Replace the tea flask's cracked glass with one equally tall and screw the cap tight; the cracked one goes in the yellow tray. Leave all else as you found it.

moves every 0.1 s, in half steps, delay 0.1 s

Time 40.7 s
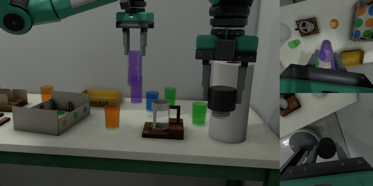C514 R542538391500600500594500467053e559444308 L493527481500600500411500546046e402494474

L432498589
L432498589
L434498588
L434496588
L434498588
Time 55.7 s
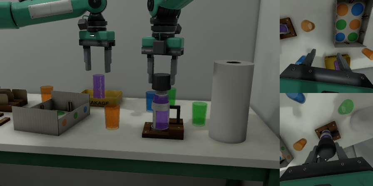C514 R516544451500600500594500467053e542459367 L465541483500600500411500546067e373497472

R499524498
R499514498
hold
hold
hold
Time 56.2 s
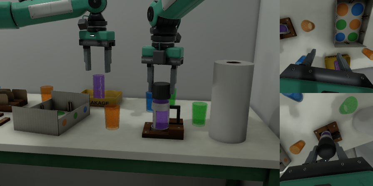C514 R516549452500600500594500467053e541461368 L465541483500600500411500546067e373497472

R499500498
R499504498
R499506498
R499508498
R499508498
R499508498
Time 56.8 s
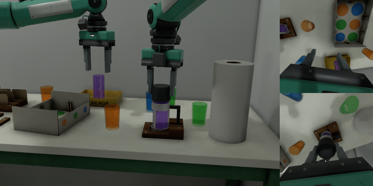C514 R516551452500600500594500467053e540462368 L465541483500600500411500546067e373497472

R499508498
R499506498
R499502498
hold
hold
R499500498500524500500
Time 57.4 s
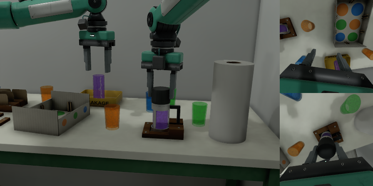C514 R516553452500600500594500467053e540462368 L465541483500600500411500546067e373497472

R501500496500552500500
R501500496500582500500e493514496
R499500496500606500500
R499500498498616499500
R499500498498618499500
